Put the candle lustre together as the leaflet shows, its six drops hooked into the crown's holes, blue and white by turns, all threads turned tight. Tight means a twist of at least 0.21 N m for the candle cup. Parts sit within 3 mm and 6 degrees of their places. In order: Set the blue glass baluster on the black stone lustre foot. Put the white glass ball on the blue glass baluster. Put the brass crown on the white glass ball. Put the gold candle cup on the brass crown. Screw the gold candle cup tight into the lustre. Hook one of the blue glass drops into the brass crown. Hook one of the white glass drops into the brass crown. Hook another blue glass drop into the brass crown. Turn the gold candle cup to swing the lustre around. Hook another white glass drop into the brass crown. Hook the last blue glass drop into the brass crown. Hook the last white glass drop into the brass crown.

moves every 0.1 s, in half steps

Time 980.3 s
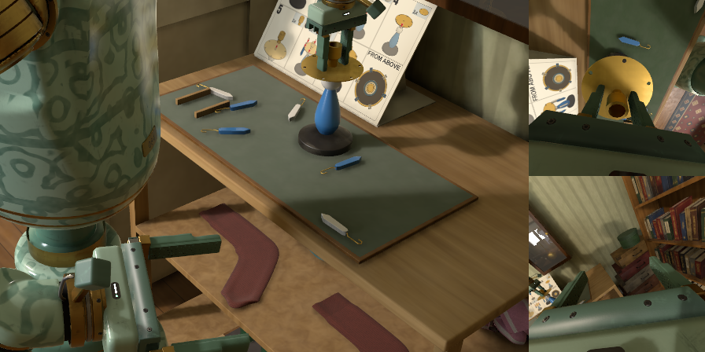C535 R498645409595507531529525408110e376632409 L537689621500600499420500440044e492581642

hold
L500500500500500500460
L500500500500500500460
L500500500500500500471
hold
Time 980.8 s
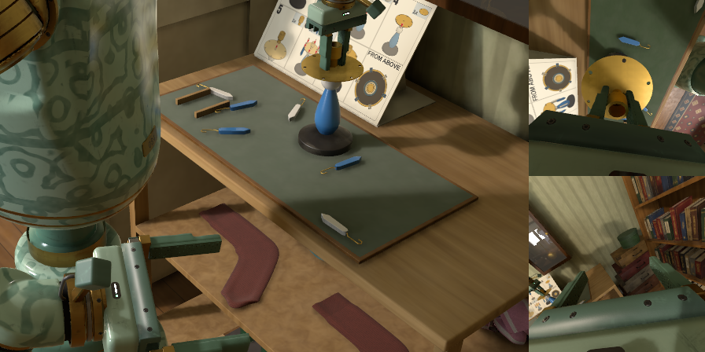C535 R498645409595507531529525408110e376632409 L537689621500600499420500440029e492581642

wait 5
L500502500
hold
hold
L500502500500500500515
hold
hold
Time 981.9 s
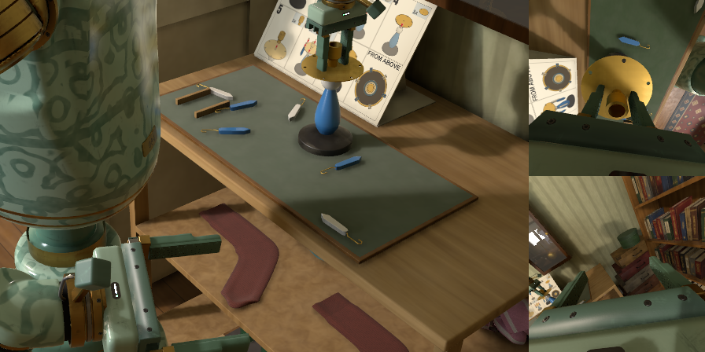C535 R498645409595507531529525408110e376632409 L537689621500600499420500440044e492581642

hold
L498500502500500500460
L498500502500500500460
L500500500500500500471
hold
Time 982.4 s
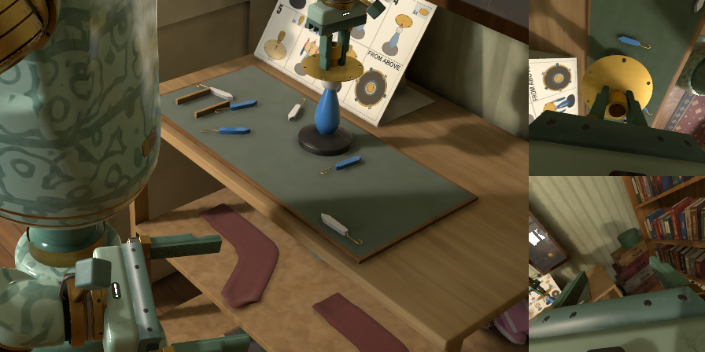C535 R498645409595507531529525408110e376632409 L537689621500600499420500440029e492581642

hold
hold
L500502500
hold
hold
L500502500500500500515
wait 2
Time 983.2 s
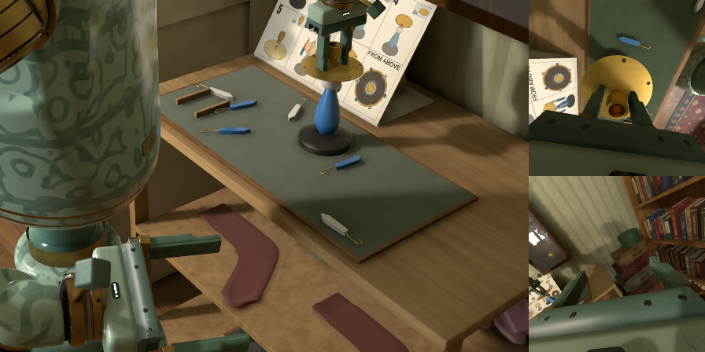C535 R498645409595507531529525408110e376632409 L537689621500600499420500440044e492581642

hold
L500500502500500500460
L500500500498500500460
L500500500500500500471
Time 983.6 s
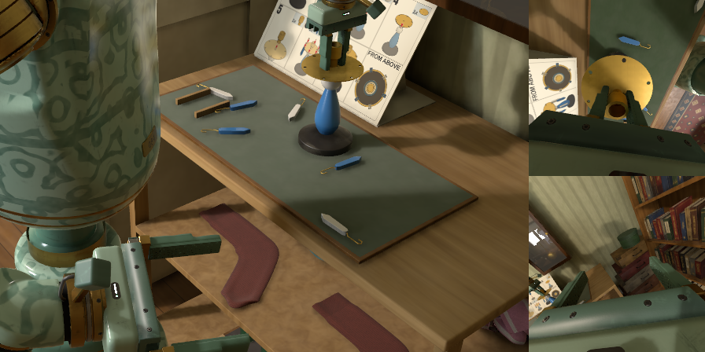C535 R498645409595507531529525408110e376632409 L537689621500600499420499440029e492581642

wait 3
L500502500
hold
hold
L500502500498500500515
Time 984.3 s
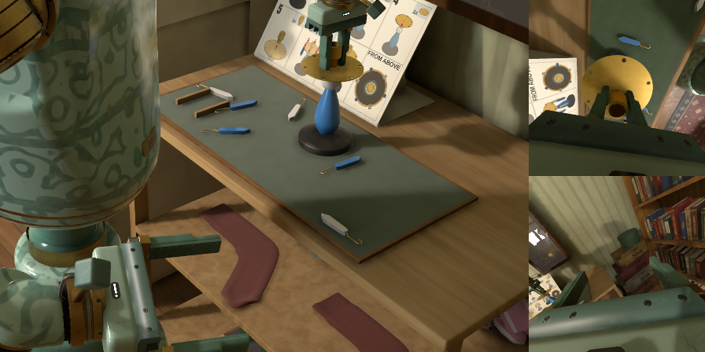C535 R498645409595507531529525408110e376632409 L537689621500600499420500440029e492581642

hold
L498502502500500500500
hold
hold
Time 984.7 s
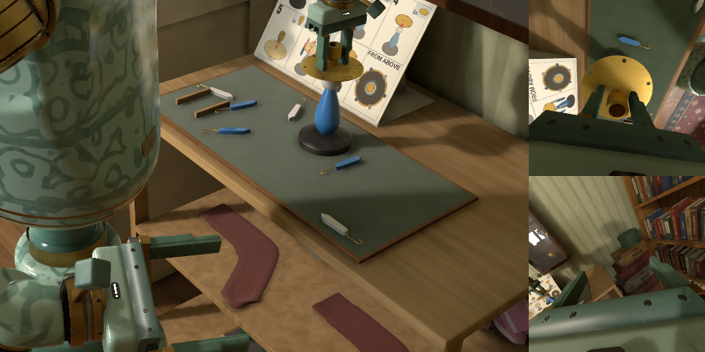C535 R498645409595507531529525408110e376632409 L537689621500600499420499440044e492581642

hold
L500500500500500500460
L500500500500500500460
L500500500500500500460
L500502500500500500490
L500502500500500500490
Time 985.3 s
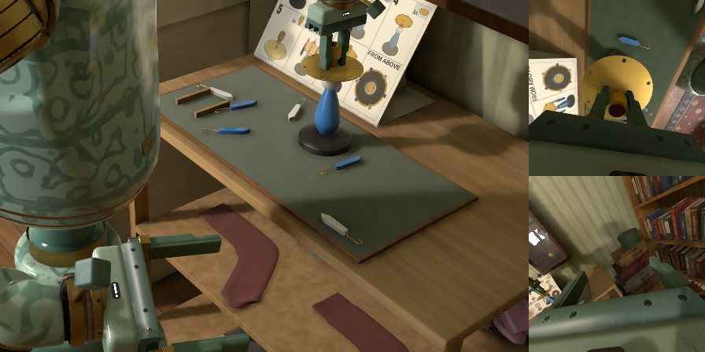C535 R498645409595507531529525408110e376632409 L537689621500600499420500440029e492581642

L500502500500500500490
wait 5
L498502500500500500515
hold
L500500500
hold
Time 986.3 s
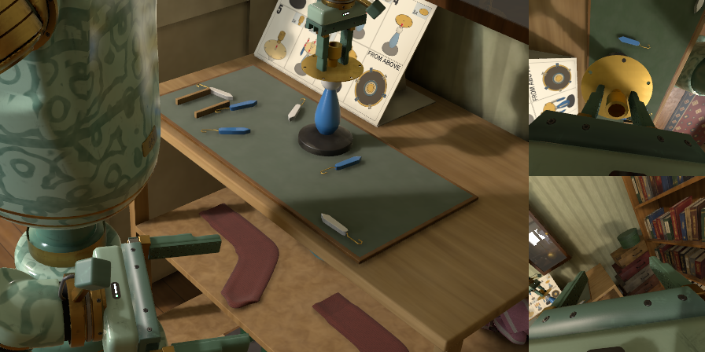C535 R498645409595507531529525408110e376632409 L537689621500600499420500440044e492581642

L500500500500500500460
L500500500500500500460
L500500500500500500461
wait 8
L500502500500500500515
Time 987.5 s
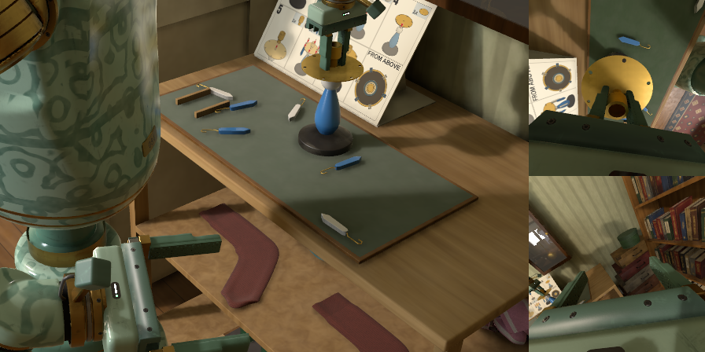C535 R498645409595507531529525408110e376632409 L537689621500600499420500440029e492581642

L500500500
hold
hold
L498500500500500500460
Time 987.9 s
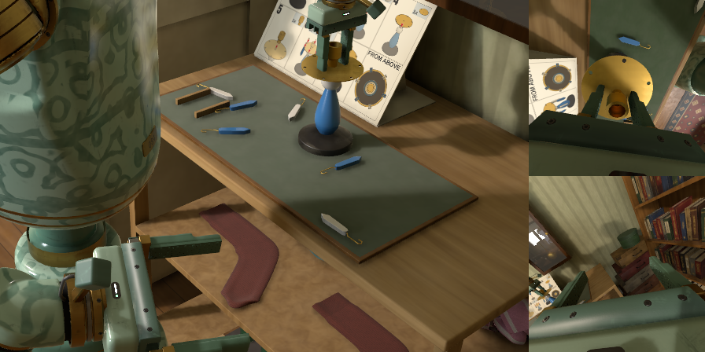C535 R498645409595507531529525408110e376632409 L537689621500600499420500440044e492581642

L498500500500500500460
L500500500500500500460
L500500500498500500490
L500500500500500500490
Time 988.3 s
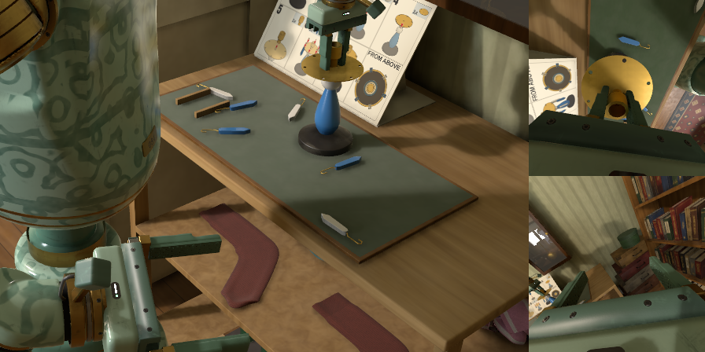C535 R498645409595507531529525408110e376632409 L537689621500600499420499440029e492581642

L500500500500500500490
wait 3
L500502500
hold
hold
L500502500500500500515
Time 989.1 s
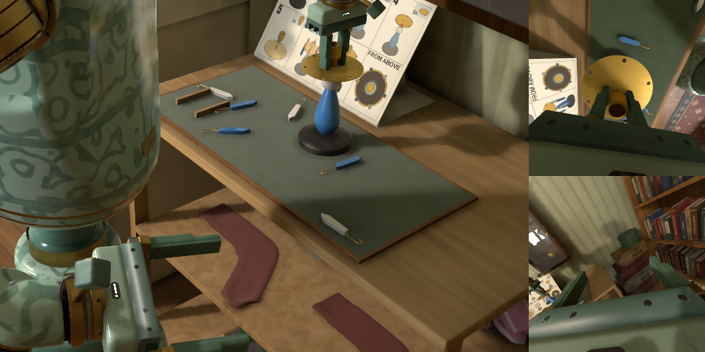C535 R498645409595507531529525408110e376632409 L537689621500600499420500440029e492581642

hold
L498500500
hold
hold
L500500500
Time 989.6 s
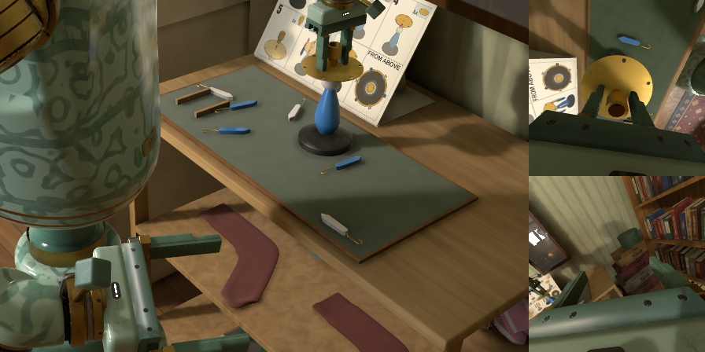C535 R498645409595507531529525408110e376632409 L537689621500600499420500440044e492581642

L500500500500500500460
L500500500500500500460
L500500500500500500460
L500500500500500500490
L500500500500500500490
L500500500500500500490
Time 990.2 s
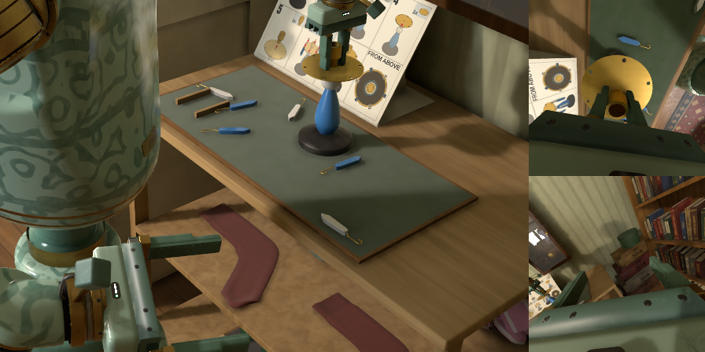C535 R498645409595507531529525408110e376632409 L537689621500600499420500440029e492581642

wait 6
L500502500
hold
hold
L500502500500500500515
hold
L498500500
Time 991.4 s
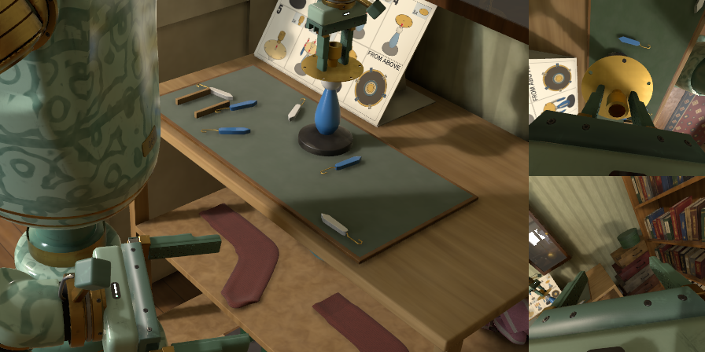C535 R498645409595507531529525408110e376632409 L537689621500600499420500440044e492581642

hold
hold
L500500500
L500500500500500500460
L500500500500500500460
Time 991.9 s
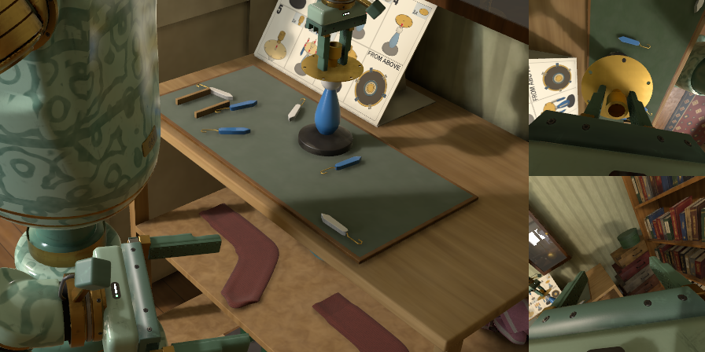C535 R498645409595507531529525408110e376632409 L537689621500600499420500440029e492581642

L500500500500500500461
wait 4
L500502500
hold
hold
hold
L500502500500500500515
L500500500
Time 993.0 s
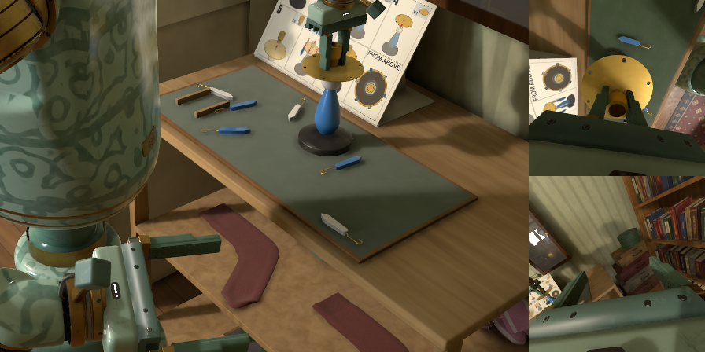C535 R498645409595507531529525408110e376632409 L537689621500600499420500440037e492581642

hold
hold
L500500500500500498460
L500500500498500500460
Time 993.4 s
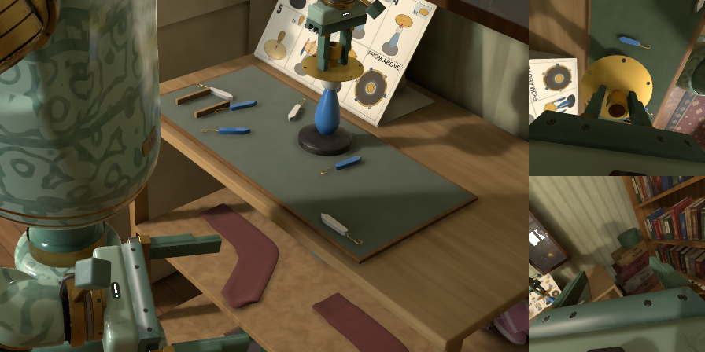C535 R498645409595507531529525408110e376632409 L537689621500600499420500440029e492581642

L498500500498500500461
L498500500500500500500
Le495506505
hold
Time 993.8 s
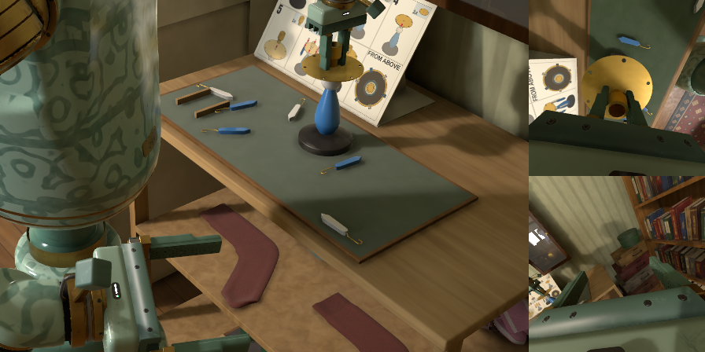C535 R498645409595507531529525408110e376632409 L537689621500600499420500440029e491582642

hold
hold
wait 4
L500502500500500500515
L500500500
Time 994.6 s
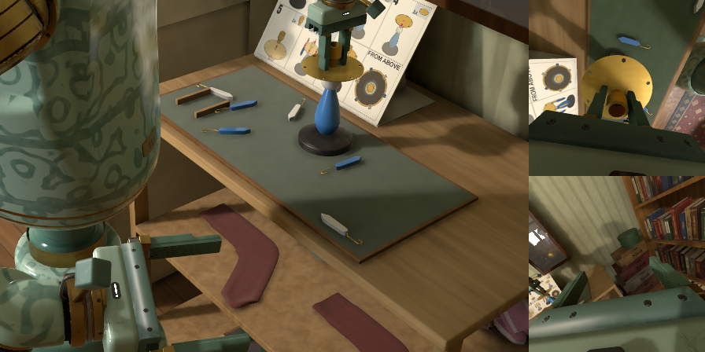C535 R498645409595507531529525408110e376632409 L537689621500600499420500440043e491582643

hold
L500500502
L500500500500500500460
L500500500500500500460
L500500500500500500461
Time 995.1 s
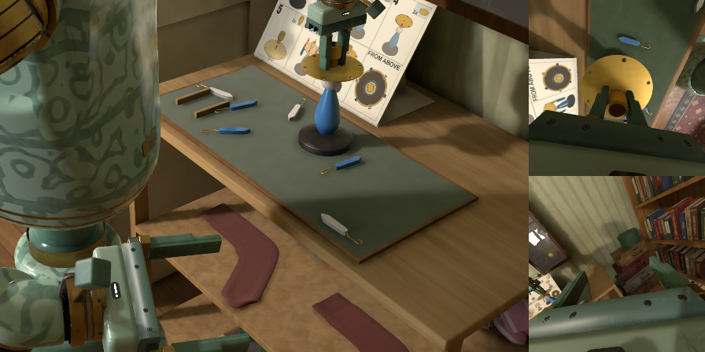C535 R498645409595507531529525408110e376633409 L537689621500600499420500440029e491582643

hold
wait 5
L500502500500500500515
L500500500
hold
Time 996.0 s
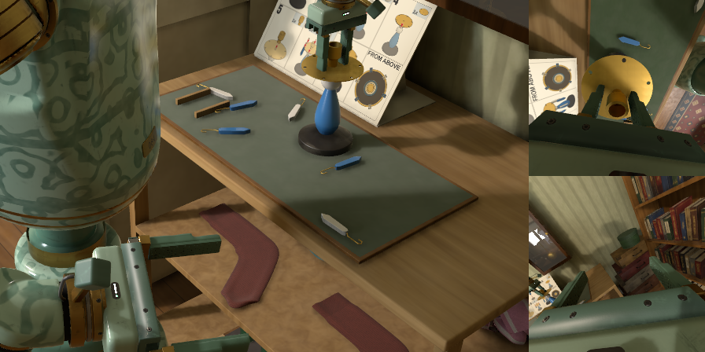C535 R498645409595507531529525408110e376633409 L537689621500600499420500440044e491582642

hold
L500500500500500500460
L500500500500500500460
L500500500500500500471
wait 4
L500502500
hold
hold
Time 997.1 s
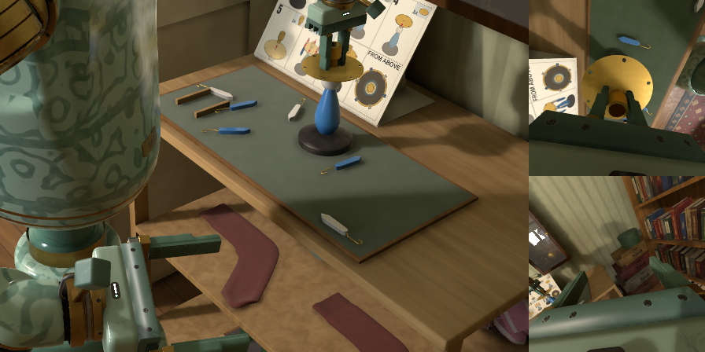C535 R498645409595507531529525408110e376632409 L537689621500600499420500440029e491582642

L500502500500500500515
hold
L500500500
hold
hold
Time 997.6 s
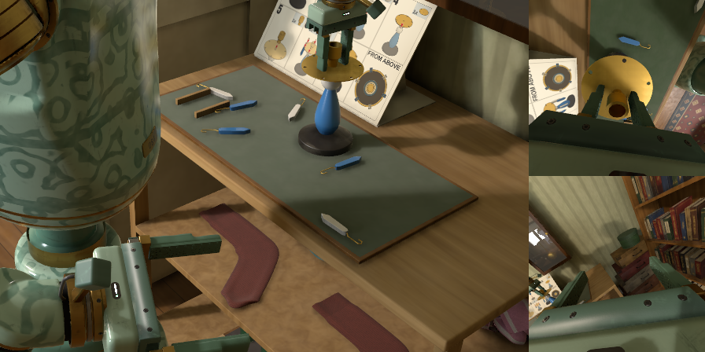C535 R498645409595507531529525408110e376633409 L537689621500600499420500440044e491582642

L498500500500500500460
L498500500500500500460
L500500500500500500461
hold
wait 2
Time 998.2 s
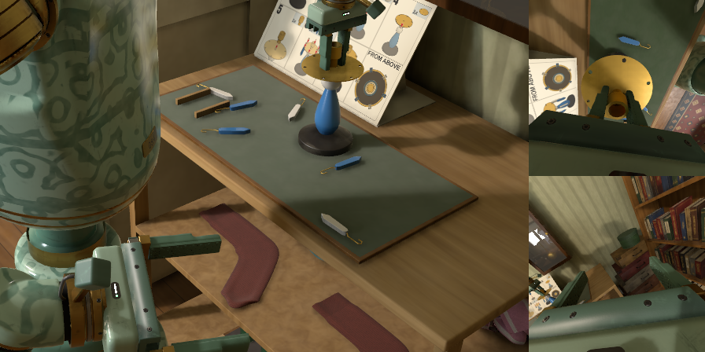C535 R498645409595507531529525408110e376633409 L537689621500600499420500440029e491582642

hold
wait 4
L500502500500500500515
L500500500
hold
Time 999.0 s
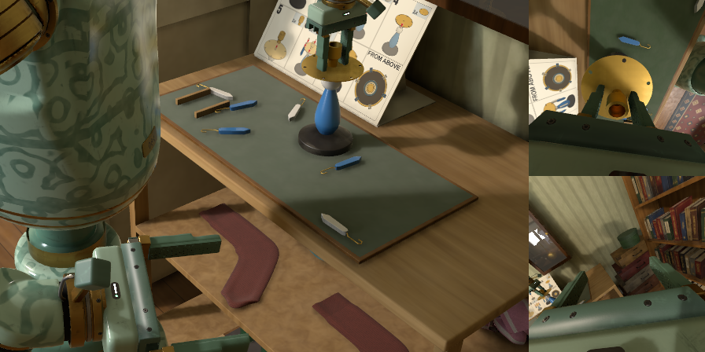C535 R498645409595507531529525408110e376633409 L537689621500600499420500440044e491582642

hold
L498500500500500500460
L498500500500500500460
L500500500498500500467
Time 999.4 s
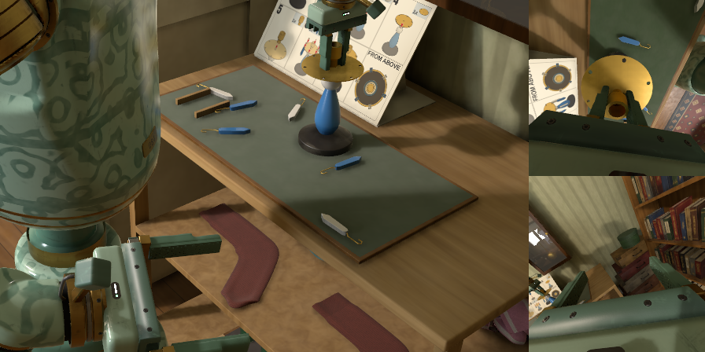C535 R498645409595507531529525408110e376632409 L537689621500600499420500440029e491582642

hold
hold
L500500500500500500500
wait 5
L500502500500500500515
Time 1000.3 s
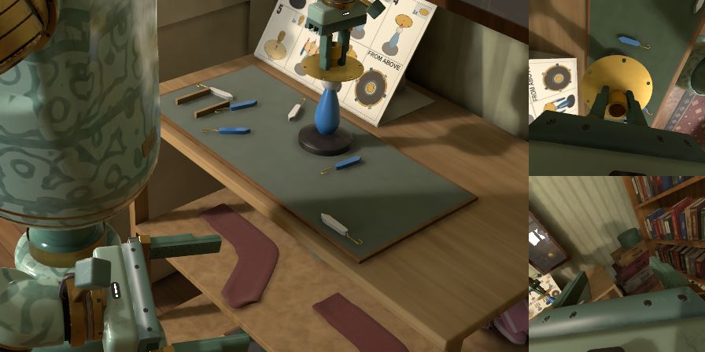C535 R498645409595507531529525408110e376633409 L537689621500600499420500440029e491582642

L500500500
hold
hold
L498500500500500500460
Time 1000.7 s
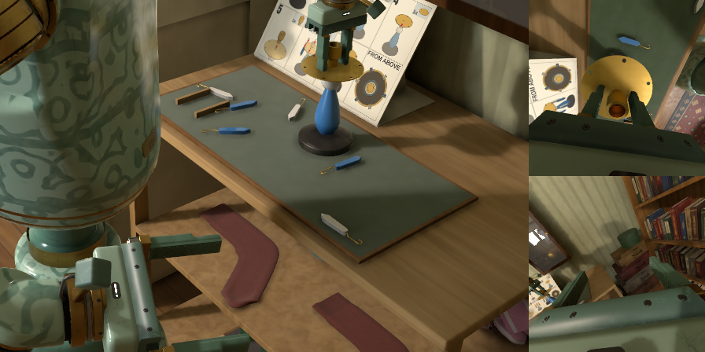C535 R498645409595507531529525408110e376633409 L537689621500600499420500440044e491582642

L498500500500500500460
L498500500500500500461
hold
L500500500
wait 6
L500502500
hold
hold
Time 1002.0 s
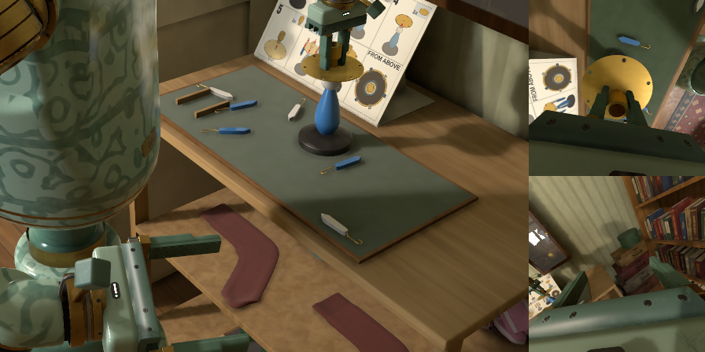C535 R498645409595507531529525408110e376632409 L537689621500600499420500440029e491582642

L500502500500500500515
hold
L500500500
hold
hold
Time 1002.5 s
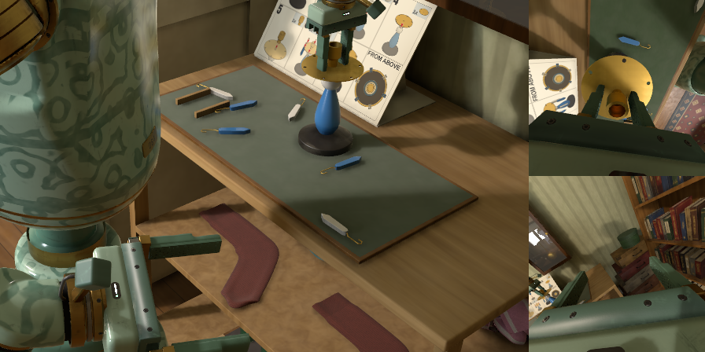C535 R498645409595507531529525408110e376633409 L537689621500600499420500440044e491582642

L498500500500500500460
L498500500500500500460
L500500500500500498471
hold
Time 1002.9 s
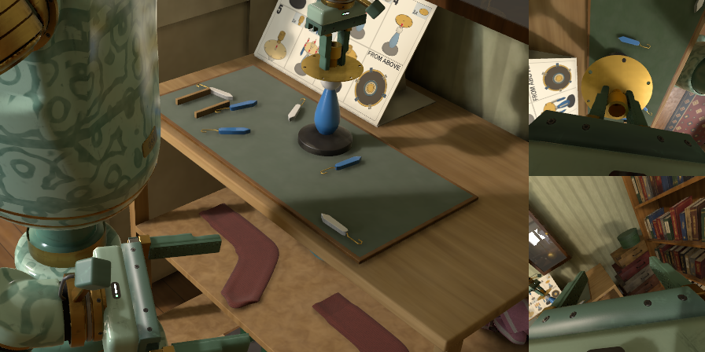C535 R498645409595507531529525408110e376633409 L537689621500600499420500440029e491582642

hold
L500500500500500500500
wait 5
L500502500
hold
hold
L500502500500500500515
hold
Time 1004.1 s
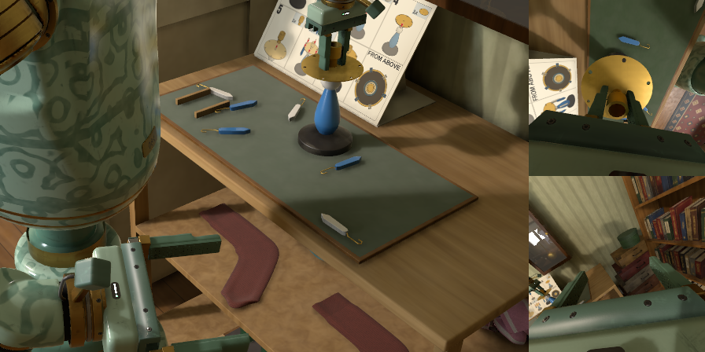C535 R498645409595507531529525408110e376633409 L537689621500600499420500440043e491582642

L500500500
hold
L500500500500500500460
L500500500500500500460
L500500500500500500467
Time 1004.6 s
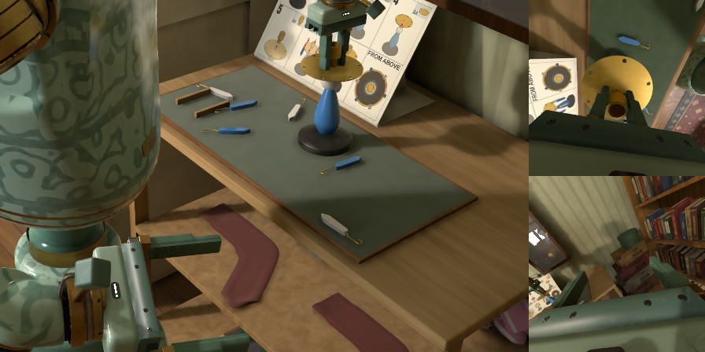C535 R498645409595507531529525408110e376633409 L537689621500600499420500440029e491582642

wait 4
L500502502
hold
hold
hold
L500502500500500500515
L500500500
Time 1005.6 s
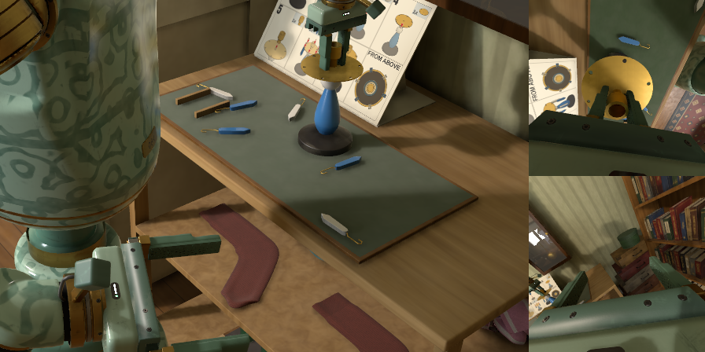C535 R498645409595507531529525408110e376633409 L537689621500600499420500440042e491582642

hold
hold
L500500500500500500460
L500500500500500500460
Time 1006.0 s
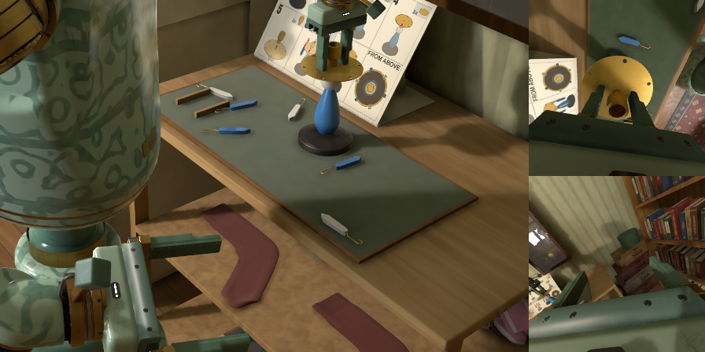C535 R498645409595507531529525408110e376633409 L537689621500600499420500440031e491582642

L500500500500500500460
L500500502500500500490
L500500502498500500490
L500500502500500500490
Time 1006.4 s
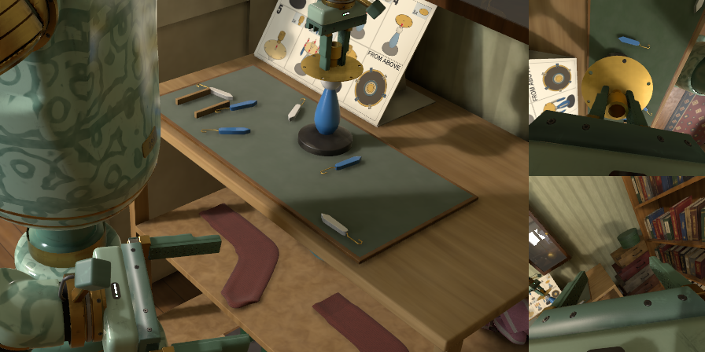C535 R498645409595507531529525408110e376633409 L537689621500600499420500440029e491582642

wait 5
L500502500
hold
hold
L500502502500500500515
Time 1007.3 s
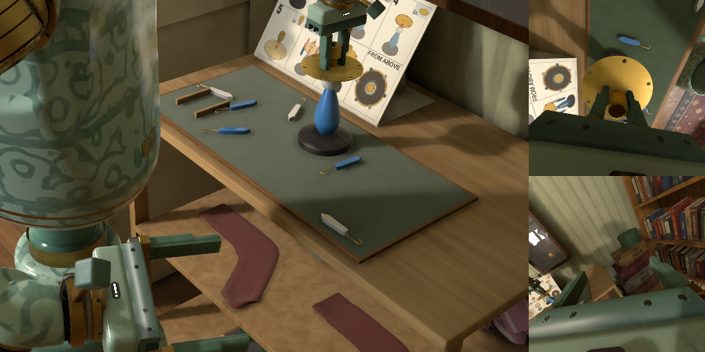C535 R498645409595507531529525408110e376632409 L537689621500600499420500440029e491582642

hold
L498500500
hold
hold
hold
